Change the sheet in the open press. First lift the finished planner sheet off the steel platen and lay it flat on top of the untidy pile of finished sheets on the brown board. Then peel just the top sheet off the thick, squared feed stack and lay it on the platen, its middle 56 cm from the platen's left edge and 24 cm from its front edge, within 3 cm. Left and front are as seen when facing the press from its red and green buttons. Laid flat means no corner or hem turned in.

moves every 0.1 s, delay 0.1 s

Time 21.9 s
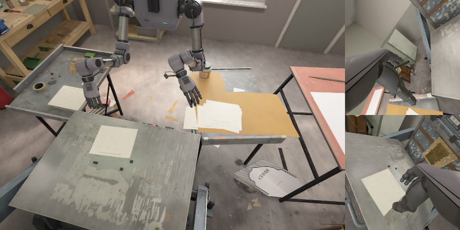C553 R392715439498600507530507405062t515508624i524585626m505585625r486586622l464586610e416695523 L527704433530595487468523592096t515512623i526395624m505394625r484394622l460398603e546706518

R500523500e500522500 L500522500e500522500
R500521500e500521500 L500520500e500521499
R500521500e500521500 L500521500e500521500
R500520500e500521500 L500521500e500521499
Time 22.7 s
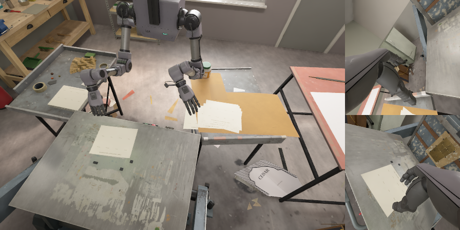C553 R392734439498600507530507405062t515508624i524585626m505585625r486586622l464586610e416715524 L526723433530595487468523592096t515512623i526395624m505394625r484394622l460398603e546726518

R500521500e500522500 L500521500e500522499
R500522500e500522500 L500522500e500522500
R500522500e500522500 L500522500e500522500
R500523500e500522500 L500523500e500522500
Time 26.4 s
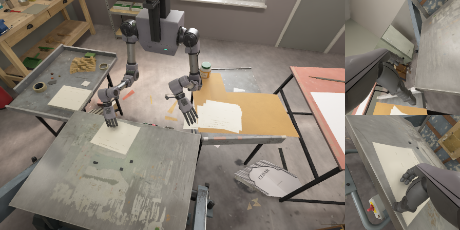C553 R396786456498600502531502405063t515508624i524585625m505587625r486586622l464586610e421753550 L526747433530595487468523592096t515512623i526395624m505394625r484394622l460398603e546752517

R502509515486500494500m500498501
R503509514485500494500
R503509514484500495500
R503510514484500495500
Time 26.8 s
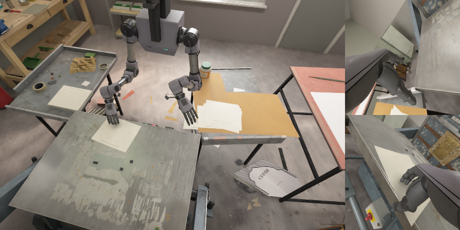C553 R397788460506598480530479407063t515508624i524585625m505588626r486586622l464586610e417756566 L526747433530595487468523592096t515512623i526395624m505394625r484394622l460398603e546752517

R503510513484499494500m500496500
R503510513484499494500
R503509513485500495500m500495500
R502507512486500495500
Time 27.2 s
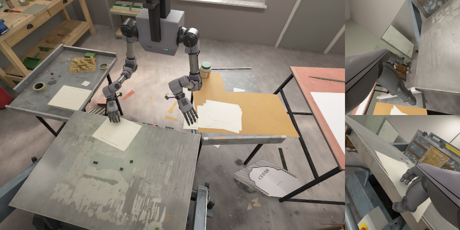C553 R398790463512591461528459413064t515508624i524586625m505588626r486586622l464586610e413755578 L526747433530595487468523592096t515512623i526395624m505394625r484394622l460398603e546752517

R501501508491500496500m500495500
R500495504496500498500
R501494501
R501497500m500502499
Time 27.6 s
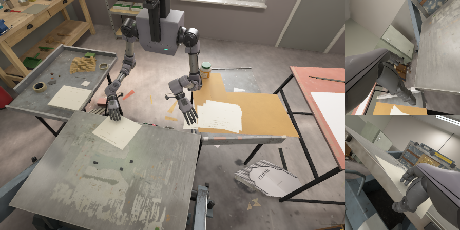C553 R399790466517584448525445420061t515508624i524585625m505583626r486586622l464586610e409754586 L526747433530595487468523592096t515512623i526395624m505394625r484394622l460398603e546752517

hold
hold
Rm500501500
hold
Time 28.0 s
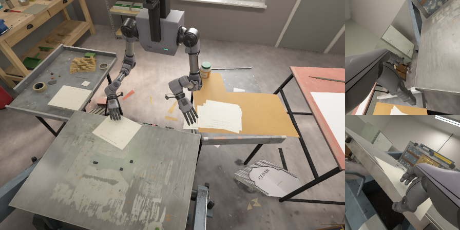C553 R399790466517584448525445420062t515508624i524585625m505585625r486586622l464586610e409754586 L526747433530595487468523592096t515512623i526395624m505394625r484394622l460398603e546752517

R499499501498500500500t500504500i500496500m500497500r500497500l500498500
R496498502495502499500t500506500i500495500m500495500r500495500l501497500
R494498504493503498500i500495500r500495500l501497499
R494498504492503498500t500505500i500495500m500495500r500495500l501497499
R494498504491503498500t500504500i500495500m500495500r500495500l501497500
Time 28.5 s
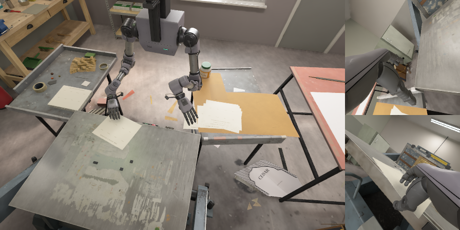C553 R397789467517580443523441423053t515513624i524581625m505581625r486581622l465582610e407753588 L526747433530595487468523592096t515512623i526395624m505394625r484394622l460398603e546752517

R495497504491503498500t500504500i500495500m500495500r500495500l501495500
R494497504492503498500t500504500i500495500m500496500r500495500l501494500
R494498504492502497500t500504500i500495500m500496500r500495500
R495498503494502498500t500504500i500495500m500496500r500495500l501495500
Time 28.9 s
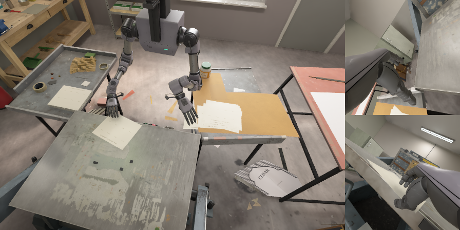C553 R395787468516572433518431430042t515517624i523574625m505575625r487575622l466577609e402750593 L526747433530595487468523592096t515512623i526395624m505394625r484394622l460398603e546752517

Rt500504500i500495500m500496500r500495500l501495500
R500498500t500504500i500495500m500496500r500495500l501495500
Rt500504500i500495500m500496500r500495500l501495500
R500498500499500500500t500504500i500495500m500496500r500495500l501495500
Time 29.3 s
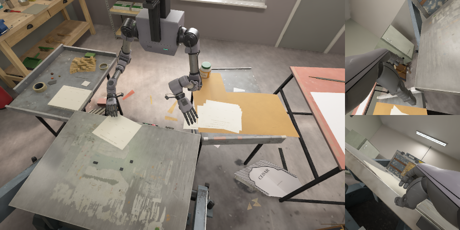C553 R394787469516569429515427433030t515523624i522567625m505569625r487568622l467570609e399749594 L527747433530595487468523592096t515512623i526395624m505394625r484394622l460398603e546752517

Rt500504500i500495500m500496500r500495500l501495500
R500499500t500504500i500495500m500496500r500495500l501495500
R500499500t500504500i500495500m500496500r500495500l501495500
R500498500t500504500i499495500m500496500r500495500l501495500
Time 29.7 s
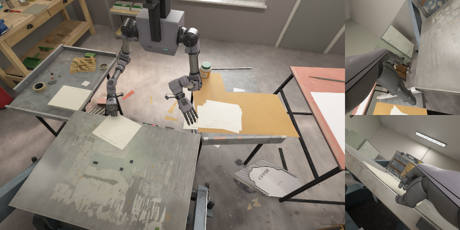C553 R394786469516568428515427434021t515527624i522562625m505565625r488562622l468564609e398749594 L526747433530595487468523592096t515512623i526395624m505394625r484394622l460398603e546752517

Rt500505500i499494500m500496500r500494500l501495500
R500499500t499505500i499494500m500496500r501494500l501495500
R500498500t499505500i499494500m500496500r501494500l501495500
Rt500505500i499494499m500495500r501494500l501495500
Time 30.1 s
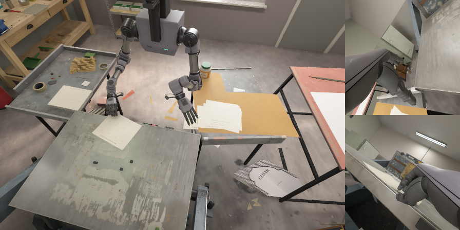C553 R394786469516568428515427434009t515532624i521555626m505559625r489555622l470558609e398749595 L526747433530595487468523592096t515512623i526395624m505394625r484394622l460398603e546752517

R500499500t500505500i499494498m500495500r501494500l501495500
R500499500t500505500m500495500l501495500
Rt500506500m500495500r500497499l501495500
Rt500507499m500495500
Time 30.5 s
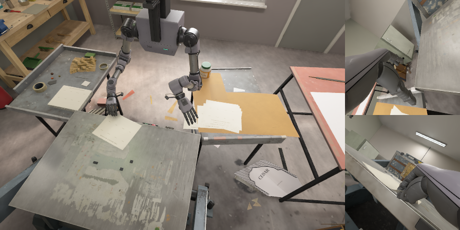C553 R394785469516568428515427434000t514536625i521550625m505553625r489548622l471551610e398749595 L526747433530595487468523592096t515512623i526395624m505394625r484394622l460398603e546752517

Rm500495500
Rt501508498i500497499m500499499
Rt502514496i499494498m500498498
Rt502520493i499491497m500497497
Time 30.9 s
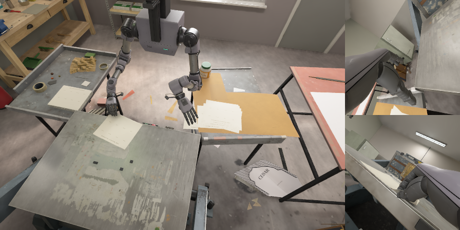C553 R394785469516568428515427434000t514537626i521551625m505550626r489547621l472548609e398749595 L526747433530595487468523592096t515512623i526395624m505394625r484394622l460398603e546752517

Rm500496498
R500495499
R501481496
R502469493
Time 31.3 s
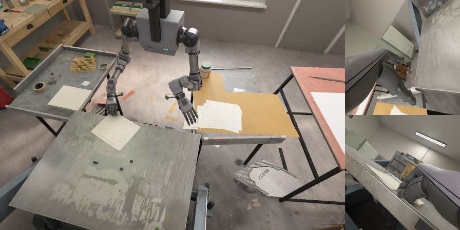C553 R394783468516568428515427434000t514538625i521551626m505550625r489547621l472548609e399749595 L526747433530595487468523592096t515512623i526395624m505394625r484394622l460398603e546752517

R502463491
R503463488m500496498
R504464481
R506466474499500499500
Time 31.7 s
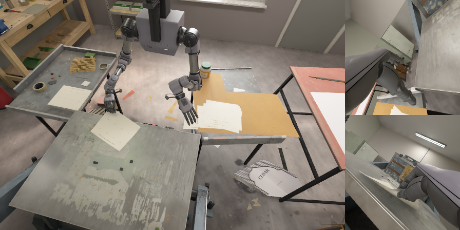C553 R395769464516568429516427434000t514538625i521551626m505550625r489547621l472548609e402751591 L526747433530595487468523592096t515512623i526395624m505394625r484394622l460398603e546752517

R508467467498500499500
R509468464497501500500
R510468461497501500500
R510469461
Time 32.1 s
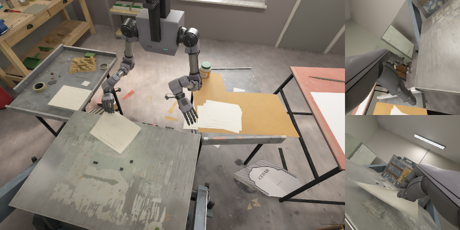C553 R398755451516566427515425436000t514538625i521551626m505550625r489547621l472548609e411755575 L526747433530594487468523592096t515512623i526395624m505394625r484394622l460398603e546752517

R509468460498500500500
R509467460497500499500
R509468461497500499500
R510468461497500500500
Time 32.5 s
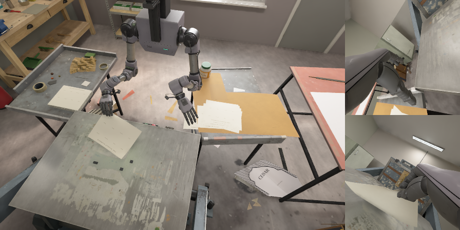C553 R402744436517564425514423438000t514538625i521551626m505550625r489547621l472548609e417755559 L526747433530594487468523592096t515512623i526395624m505394625r484394622l460398603e546752517

R510468462498500500500
R509468462498501500500
R509468461498501499500
R510469461498500500500
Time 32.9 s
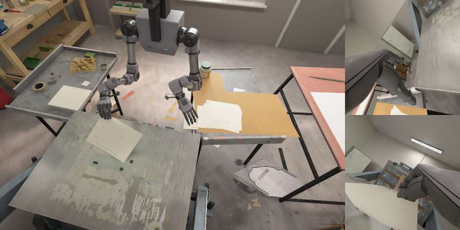C553 R406730420517561423514421440000t514538625i521551626m505550625r489547621l472548609e423750540 L526747433530594487468523592096t515512623i526395624m505394625r484394622l460398603e546752517

R510468461497500500500
R509467461
R509468461497501499500
R508472467
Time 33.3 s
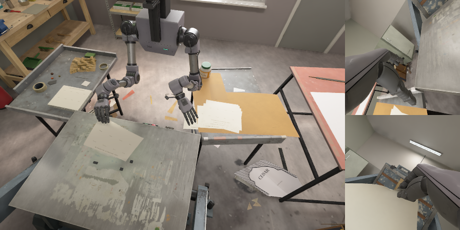C553 R411715402518559421513419443000t514538625i521551626m505550625r489547621l472548609e427738519 L526747433530594487468523592096t515512623i526395624m505394625r484394622l460398603e546752517

R504485482
hold
hold
hold
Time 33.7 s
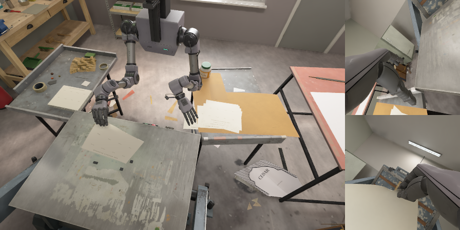C553 R412710395518557420512418444000t514538625i521551626m505550625r489547621l472548609e427735515 L526747433530595487468523592096t515512623i526395624m505394625r484394622l460398603e546752517

hold
hold
hold
hold
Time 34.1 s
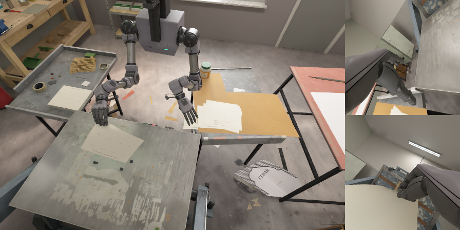C553 R412710395517557420512418444000t514538625i521551626m505550625r489547621l472548609e427735515 L526747433530595487468523592096t515512623i526395624m505394625r484394622l460398603e546752517

hold
hold
hold
hold
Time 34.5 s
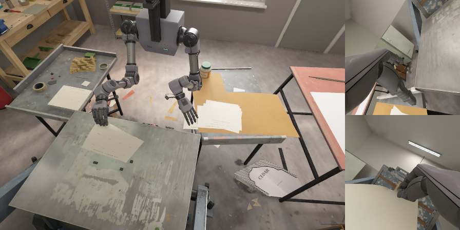C553 R412710395517557420512418444000t514538625i521551626m505550625r489547621l472548609e427735515 L526747433530595487468523592096t515512623i526395624m505394625r484394622l460398603e546752517

hold
hold
hold
hold
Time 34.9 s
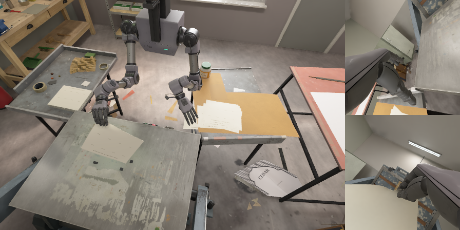C553 R412710395517557420512418444000t514538625i521551626m505550625r489547621l472548609e427735515 L526747433530595487468523592096t515512623i526395624m505394625r484394622l460398603e546752517

hold
B500501500
B498503502
R501500500 B493508504
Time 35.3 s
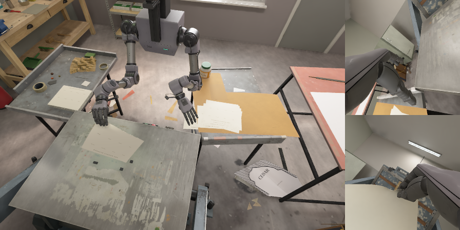C553 R413710395517557420512418444000t514538625i521551626m505550625r489547621l472548609e428735515 L527747433530595487468523592096t515512623i526395624m505394625r484394622l460398603e547752517

B488514507
B482520510
B478525514
B473529516
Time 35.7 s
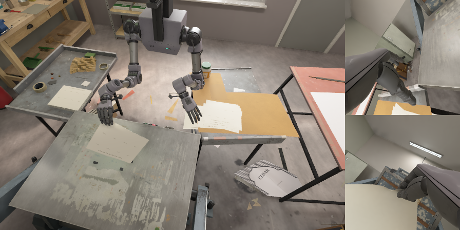C553 R421710397519557420513418444000t514538625i521551626m505550625r489547621l472548609e434735517 L535747436530595487467523591096t515512623i526395624m505394625r484394622l460398603e553752521

B469534518
B464539520
B461543523
B458546525
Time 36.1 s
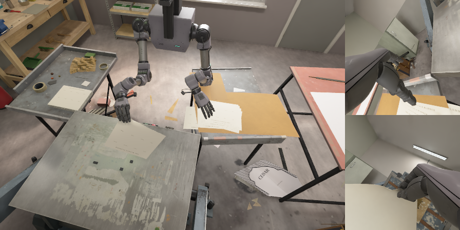C553 R450710403524557422517418445000t514538625i521551626m505550625r489547621l472548609e460735525 L561747449531595489461523589096t515512623i526395624m505394625r484394622l460398603e578752537

B455548527
B453551528
B450554529
B449555529
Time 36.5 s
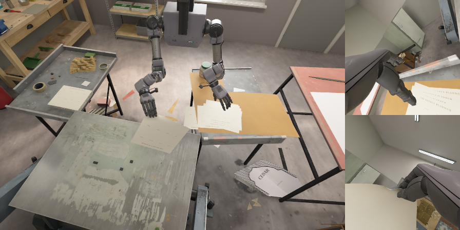C553 R483710412529557423520418446000t514538625i521551626m505550625r489547621l472548609e481735532 L590747465531595491455523586096t515512623i526395624m505394625r484394622l460398603e598752551

B448555530
B449555530
Rt503519493 B449555530
B449555530
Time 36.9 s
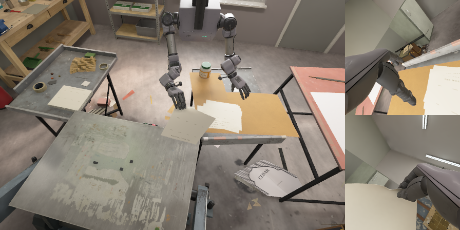C553 R524710427535557426525418448000t514538625i521551626m505550625r489547621l472548609e511735547 L626747490532595494448523582096t515512623i526395624m505394625r484394622l460398603e627752576

B449554530
B452552528
B454550527
B457547525
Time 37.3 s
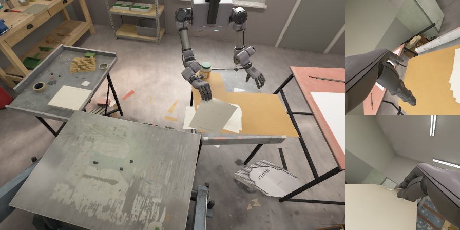C553 R567710448542557430529418451000t514538625i521551626m505550625r489547621l472548609e546735567 L663747520532595497441523577096t515512623i526395624m505394625r484394622l460398603e658752608

B459545524
R500500500500499500500 B462541522
B466536520
R498499499 B471532518
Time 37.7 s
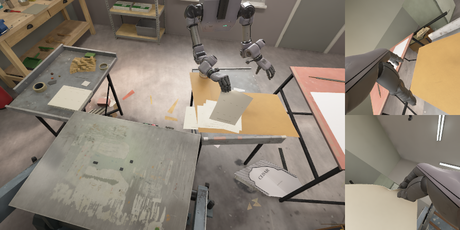C553 R594710463546557433532418453000t514538625i521551626m505550625r489547621l472548609e562735579 L685747540533595499436523573096t515512623i526395624m505394625r484394622l460398603e672752625

B476527515
B480523512
B484517509
B489512506
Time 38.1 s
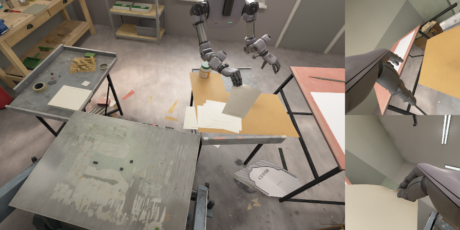C553 R612710475550557435535418454000t514538625i521551626m505550625r489547621l472548609e576735589 L700747556533595500433523570096t515512623i526395624m505394625r484394622l460398603e683752641

hold
hold
hold
hold
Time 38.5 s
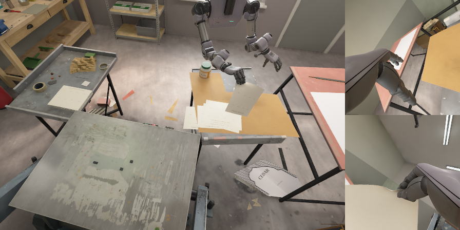C553 R617710478550557435535418455000t514538625i521551626m505550625r489547621l472548609e579735592 L704747560533595501432523570096t515512623i526395624m505394625r484394622l460398603e686752645

hold
hold
hold
hold
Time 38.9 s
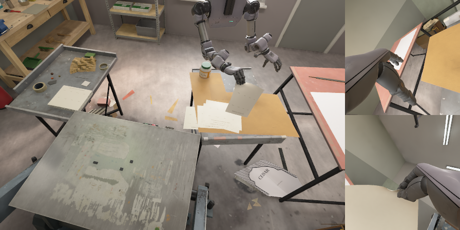C553 R617710478550557435535418455000t514538625i521551626m505550625r489547621l472548609e579735592 L704747560533595501432523570096t515512623i526395624m505394625r484394622l460398603e686752644

hold
hold
hold
hold
R500521501
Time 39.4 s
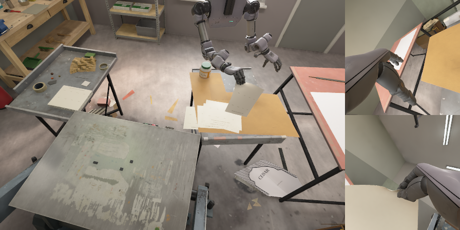C553 R617710478550557435535418455000t514538625i521551626m505550625r489547621l472548609e579735592 L704747560533595501432523570096t515512623i526395624m505394625r484394622l460398603e686752645

R501542501
R501554503
R500553504
R496550507
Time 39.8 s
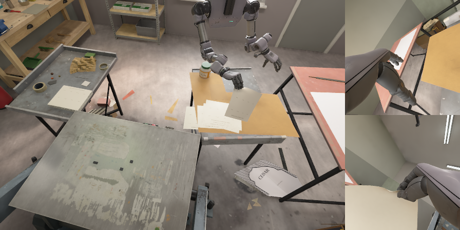C553 R617723478550557435535418455000t514538625i521551626m505550625r489547621l472548609e577739596 L704747560533595501432523570096t515512623i526395624m505394625r484394622l460398603e686752645

R491548512
R485544520
R482541525
R480539527
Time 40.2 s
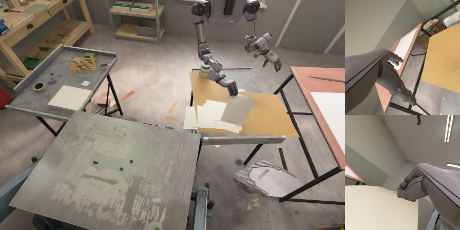C553 R614743483550557435535418455000t514538625i521551626m505550625r489547621l472548609e571745604 L704747560533595501432523570096t515512623i526395624m505394625r484394622l460398603e686752645

R479539528
R478539528
R479538526
R481537524
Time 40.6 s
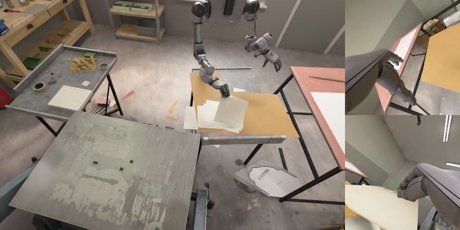C553 R604761496550557435535418455000t514538625i521551626m505550625r489547621l472548609e559753618 L704747560533595501432523570096t515512623i526395624m505394625r484394622l460398603e686752645

R484534521501499501500
R487533518502499501500
R489531515502500501500
R489530513502500501500
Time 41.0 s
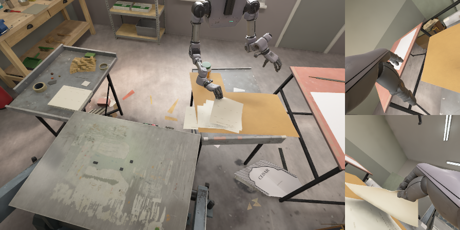C553 R597775504550559436536419454000t514539625i521551626m505550625r489547621l472548609e551754624 L704747560533595501432523570096t515512623i526395624m505394625r484394622l460398603e686752645

R489532514
R489532514502500501500
R489531514502500502500
R490530514
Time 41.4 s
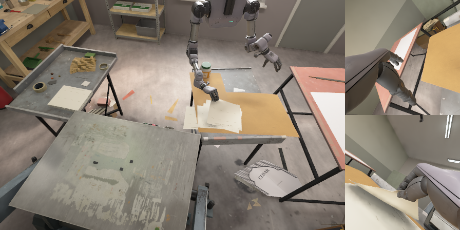C553 R593788510549561438537421452000t514539625i521551626m505550625r489547621l472548609e546755627 L704747560533595501432523570096t515512623i526395624m505394625r484394622l460398603e686752645

R490530514502500501500
R489531513502500501500
R490530513502500502500
R493519508
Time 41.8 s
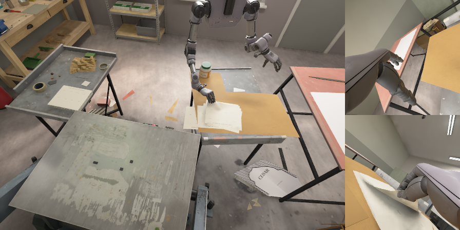C553 R589799515548563439539422450000t514539625i521551626m505550625r489547621l472548609e542754627 L704747560533595501432523570096t515512623i526395624m505394625r484394622l460398603e686752645

hold
hold
R500500500
hold
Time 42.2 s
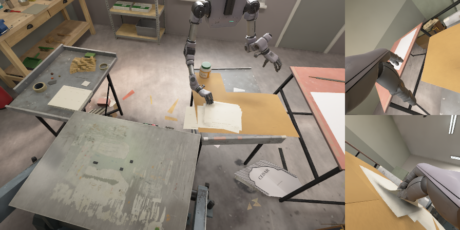C553 R587804517547564439540423449000t514539625i521551626m505550625r489547621l472548609e541754627 L704747560533595501432523570096t515512623i526395624m505394625r484394622l460398603e686752645

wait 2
Rl500501500
Rt502511496i500497498m500501499r500505501l499505500
Rt501498498i501510501m500510500r499514501l497516502
Rt501489499i501515500m500513500r498517500l496520501
Rt501486500i502517500m500514500r499511500l497512499
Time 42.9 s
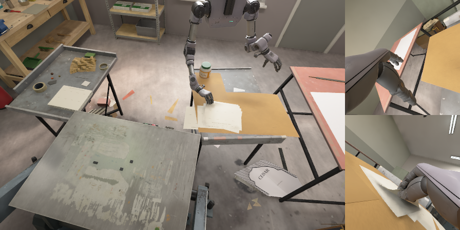C553 R587804517547564439540423449002t515539624i521556626m505557625r488557622l469559611e541754627 L704747560533595501432523570096t515512623i526395624m505394625r484394622l460398603e686752645

Ri501509499r499508500l499505499
Rt500496500i500503499m500504500l500502499
hold
Ri500499500
